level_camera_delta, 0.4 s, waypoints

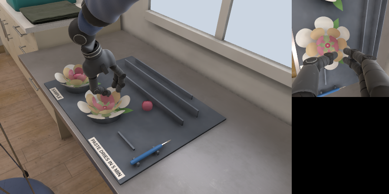R -112 505 728, 23 93 28, 77 -35 53, 15, tips 0 -19 177, 15 17 179, -15 18 178. Base. Camera 634, 2 60 80, 100 -3 0

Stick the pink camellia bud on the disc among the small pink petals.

R521500507475429485505t500498499i500502499m500502499 B500500500
